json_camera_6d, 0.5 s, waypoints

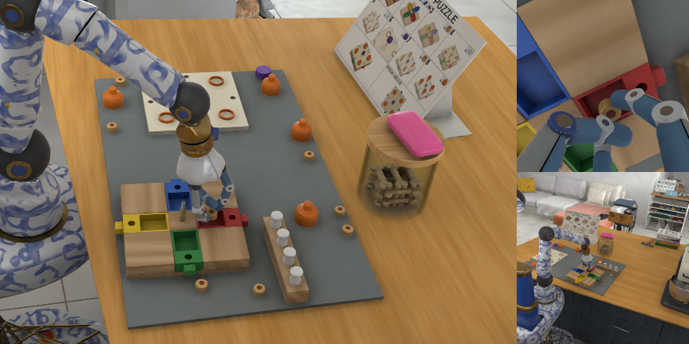R -99 69 1601, 9 76 64, 72 39 -57, 24, tips 0 19 121, 16 8 147, -19 10 148. Base. Camera 1152, 9 -76 -64
{"arm": {"position": [-0.099, 0.069, 1.601], "rotation": [0.685, -0.516, 0.514, 0.722, 0.392, -0.570], "gripper": 0.024, "thumb": [0.000, 0.019, 0.121], "index": [0.016, 0.008, 0.147], "middle": [-0.019, 0.010, 0.148]}, "base": [0.000, 0.000, 0.000]}

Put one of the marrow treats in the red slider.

{"arm": {"position": [-0.100, 0.078, 1.609], "rotation": [0.686, -0.514, 0.515, 0.722, 0.394, -0.568], "gripper": 0.021, "thumb": [0.000, 0.020, 0.120], "index": [0.015, 0.008, 0.147], "middle": [-0.018, 0.011, 0.148]}, "base": [0.000, 0.001, 0.001]}
